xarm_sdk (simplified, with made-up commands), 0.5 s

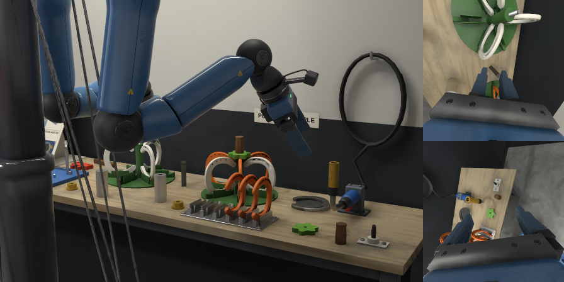R 418 -301 271, 55 -14 -83, -68 -66 -34, 94. L 462 354 171, 38 11 -92, 91 13 39, 28. Base. Camera -567 -1189 544, 62 76 -21, 77 -63 -1
right.set_servo_cartesian([418.1, -301.4, 270.7, -157.9, -27.0, -56.3])
right.set_gripper_position(850)
left.set_servo_cartesian([462.0, 354.4, 171.4, 156.7, -3.2, 99.2])
left.set_gripper_position(255)
base.move(0.0, 0.0, 0.0)

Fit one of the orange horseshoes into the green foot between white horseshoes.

right.set_servo_cartesian([418.6, -301.4, 270.6, -157.9, -27.0, -56.3])
left.set_servo_cartesian([456.1, 229.3, 174.9, 154.0, 17.1, 122.1])
